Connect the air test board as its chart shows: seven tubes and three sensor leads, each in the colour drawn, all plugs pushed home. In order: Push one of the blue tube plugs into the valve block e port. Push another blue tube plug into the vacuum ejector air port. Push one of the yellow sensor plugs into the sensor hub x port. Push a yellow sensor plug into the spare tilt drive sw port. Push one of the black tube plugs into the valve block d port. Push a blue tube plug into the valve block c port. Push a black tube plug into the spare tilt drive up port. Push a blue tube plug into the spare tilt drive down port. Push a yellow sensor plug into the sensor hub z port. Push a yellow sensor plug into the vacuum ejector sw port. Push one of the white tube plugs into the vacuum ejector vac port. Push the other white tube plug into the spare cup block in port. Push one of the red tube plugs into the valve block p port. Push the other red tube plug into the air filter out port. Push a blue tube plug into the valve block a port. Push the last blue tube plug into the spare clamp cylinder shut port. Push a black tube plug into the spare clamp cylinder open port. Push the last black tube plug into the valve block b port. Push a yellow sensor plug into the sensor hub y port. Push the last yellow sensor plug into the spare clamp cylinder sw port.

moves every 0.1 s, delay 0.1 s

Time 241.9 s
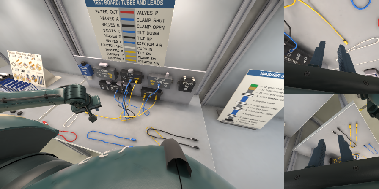C545 R622582258472593525432500426028e621558176 L430612327479591535411498454029e377546278 E515545

L443521528508469504500
L453530535507467505500
L464538537505466506500
L479543530503470506500e522535538
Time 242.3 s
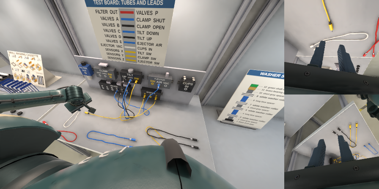C545 R622582258472593525432500426028e621558176 L407622339458585531442500419029e376546275 E515545

L491543520502478504500
L499532511502488503500
L501522503
L501511501
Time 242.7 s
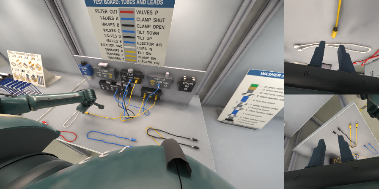C545 R622582258472593525432500426028e621558176 L402639346446582519466500406029e385559289 E515545

hold
hold
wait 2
L498504500500498500500
L496509499500496501500
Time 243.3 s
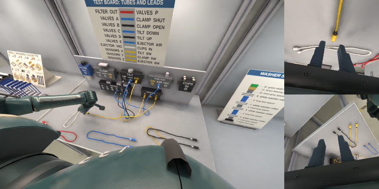C545 R622582258472593525432500426028e621558176 L403640346446582520466500406029e385560289 E515545

L495514499500496501500
L495515499
L496515499
L498513499
